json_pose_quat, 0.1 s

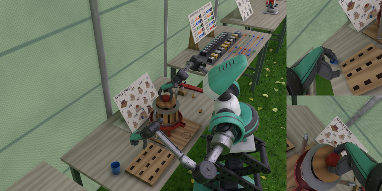R 475 -89 260, 0 0 -100, 99 -13 0, 44, tips 15 17 124, 24 76 125, 6 76 125, -10 42 56, -22 42 51. L 560 334 217, 0 0 -100, -91 42 0, 42, tips 15 -18 124, 24 -75 125, 6 -75 125, -10 -40 66, -21 -39 60. Base. Camera 257 1374 1309, 21 -80 -57, -97 -22 -4
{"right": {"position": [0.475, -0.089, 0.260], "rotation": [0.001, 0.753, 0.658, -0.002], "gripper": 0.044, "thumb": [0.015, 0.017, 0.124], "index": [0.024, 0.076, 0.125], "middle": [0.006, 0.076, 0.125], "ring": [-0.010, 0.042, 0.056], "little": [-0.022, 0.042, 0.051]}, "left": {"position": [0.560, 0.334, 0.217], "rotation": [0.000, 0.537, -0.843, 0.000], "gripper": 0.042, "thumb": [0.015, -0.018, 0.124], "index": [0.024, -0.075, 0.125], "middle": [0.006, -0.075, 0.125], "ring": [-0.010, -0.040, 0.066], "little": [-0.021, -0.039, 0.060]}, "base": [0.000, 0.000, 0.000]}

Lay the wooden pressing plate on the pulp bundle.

{"right": {"position": [0.476, -0.090, 0.256], "rotation": [-0.003, 0.753, 0.658, 0.000], "gripper": 0.029, "thumb": [0.016, 0.043, 0.118], "index": [0.022, 0.062, 0.122], "middle": [0.005, 0.063, 0.121], "ring": [-0.011, 0.042, 0.057]}, "left": {"position": [0.559, 0.334, 0.217], "gripper": 0.041, "thumb": [0.015, -0.019, 0.124]}}
